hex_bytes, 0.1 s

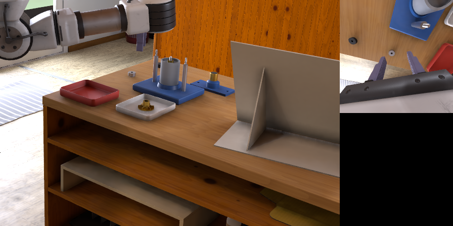R -57 489 1768, -1 100 0, -8 0 -100, 53. Base. Camera 608, 3 38 93, 100 -7 0

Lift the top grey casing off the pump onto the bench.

8EA8AF76D809801916574800800800
